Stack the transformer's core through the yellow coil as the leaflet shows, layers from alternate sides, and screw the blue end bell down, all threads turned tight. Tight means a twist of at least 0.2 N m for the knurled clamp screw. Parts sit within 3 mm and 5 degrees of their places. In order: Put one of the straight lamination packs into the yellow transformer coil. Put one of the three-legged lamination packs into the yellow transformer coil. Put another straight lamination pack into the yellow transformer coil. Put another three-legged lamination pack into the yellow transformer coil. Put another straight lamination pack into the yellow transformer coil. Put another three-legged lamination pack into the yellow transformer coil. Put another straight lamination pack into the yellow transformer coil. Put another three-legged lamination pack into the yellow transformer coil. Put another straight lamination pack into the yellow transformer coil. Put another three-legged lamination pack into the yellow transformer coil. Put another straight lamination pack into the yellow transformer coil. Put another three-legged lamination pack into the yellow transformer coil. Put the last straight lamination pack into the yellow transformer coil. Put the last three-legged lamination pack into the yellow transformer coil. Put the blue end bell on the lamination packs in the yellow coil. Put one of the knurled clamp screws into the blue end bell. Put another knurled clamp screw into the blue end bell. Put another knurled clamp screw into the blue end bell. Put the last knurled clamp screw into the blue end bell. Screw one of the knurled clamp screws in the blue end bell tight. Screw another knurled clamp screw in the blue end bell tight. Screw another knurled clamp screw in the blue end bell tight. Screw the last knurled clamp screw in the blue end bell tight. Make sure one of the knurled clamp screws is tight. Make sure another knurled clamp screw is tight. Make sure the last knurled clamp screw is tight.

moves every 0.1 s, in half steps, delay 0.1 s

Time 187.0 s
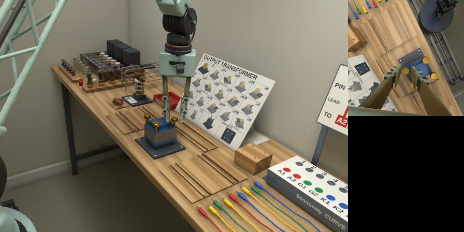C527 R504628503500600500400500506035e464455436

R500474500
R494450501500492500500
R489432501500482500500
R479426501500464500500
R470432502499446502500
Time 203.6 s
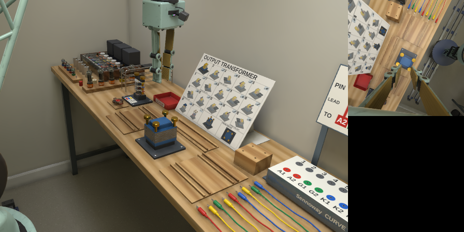C527 R491589505500600500436500423036e447439419

R517590544501442498500
R511610531503456500500
R507616521503470500500
R504606511504484498500
R502586504504492498500
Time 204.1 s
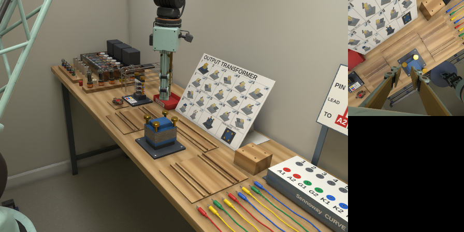C527 R495610516499600498484498401036e455452437

R500558500
R502536501
R500518500
R500508500501500498465
hold
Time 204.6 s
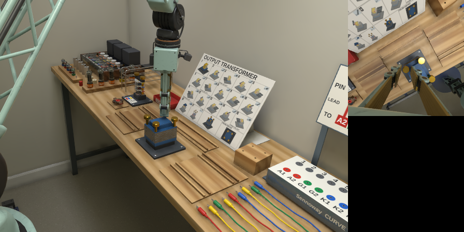C527 R495627517500600499490499401036e458458444

hold
hold
hold
hold
R501500498500506500500
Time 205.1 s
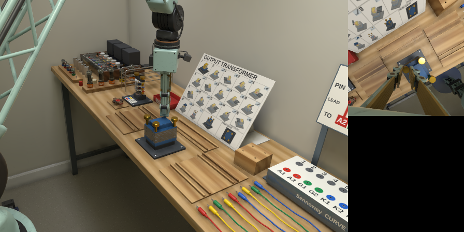C527 R495628517500600500490500400023e458458444

R503500502500534500500
R505500507500564500500
R507498511500578500500
R511498511503580500500
R513498510505580497500
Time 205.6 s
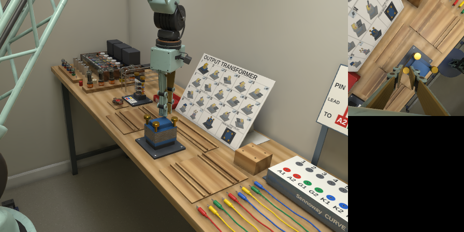C527 R496628517499600497455497411023e459460445

R511498509505580497500
R511498509504582495500
R511496509502576497500
R511496511502550497500
R511496511
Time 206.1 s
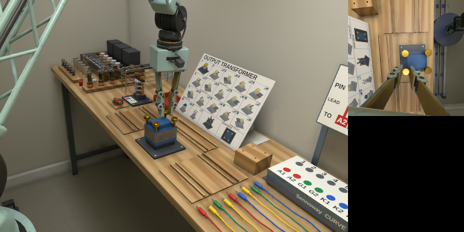C527 R496628516498600498408498461023e460460444

R511496511505506497500
hold
hold
R504496508
R495496506504502495512
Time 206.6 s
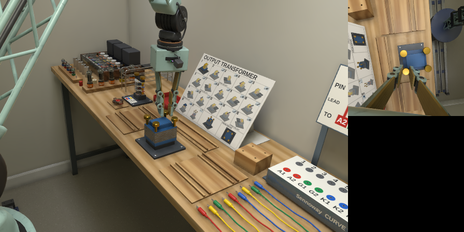C527 R496628516498600498405498469023e460459444

R493496505
hold
hold
hold
hold
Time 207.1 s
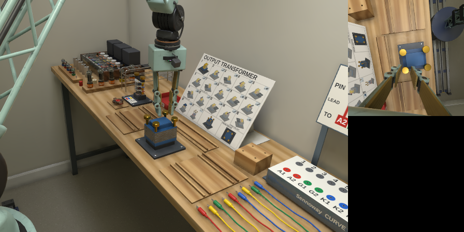C527 R495628517500600500405500470035e458458444

R500498500
R500488500
R501476498500498500500
R502456497500492500500
R505442494500484500500
R508442486499468502500
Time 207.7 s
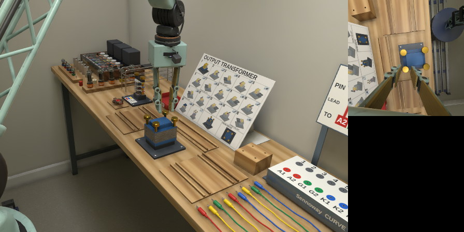C527 R495624517500600500405500469035e457456441

R514452478499454502500
R518470474499440502500
R518482468498430499500
R519500469498426499500
R521514470498428499500
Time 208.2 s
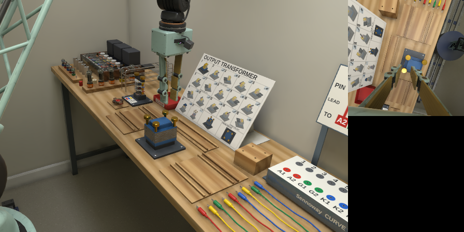C527 R499612511500600501430500429035e456449432

R519528472497436500500
R514540476499446502500
R511552483500462500500
R507560488498476499500
R502548494498488499500
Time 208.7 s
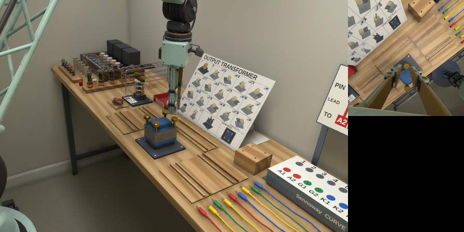C527 R504620504499600500477500403035e461452433

R502530501
R500512500501500498500
R500508500501500498465
hold
hold
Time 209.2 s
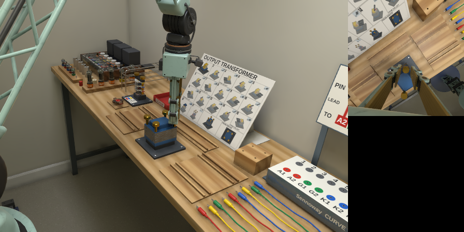C527 R504628503500600500482500402035e463455436

hold
hold
hold
R500498500500506500500
R500498503500532500500
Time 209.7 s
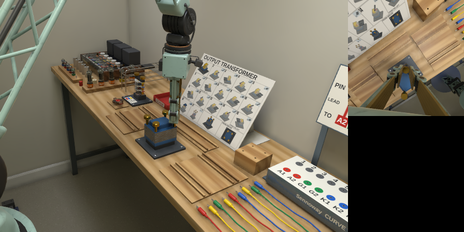C527 R504628503500600500482500402023e463455436

R504498508499562502500
R508498509500578500500
R511498511503580500500
R511498509505580497500
R511498509505580497500
